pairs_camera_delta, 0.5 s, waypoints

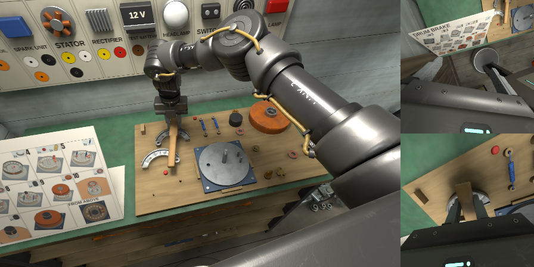R -100 -36 747, 0 64 77, 100 -3 2, 29. L -426 -10 180, 9 47 88, 96 18 -20, 110. Base. Head -18 50. Camera 629, 0 -64 -77

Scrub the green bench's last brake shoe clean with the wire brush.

R: position x=-53 y=+20 z=-14 rotation rx=+0.5 ry=+0.3 rz=-0.2 grip=-29 | L: position x=-1 y=+0 z=+0 rotation rx=-0.2 ry=-0.2 rz=-0.6 | base forward=+0 left=+0 turn_left=+0.0 | head pan=+0.7 tilt=-0.4
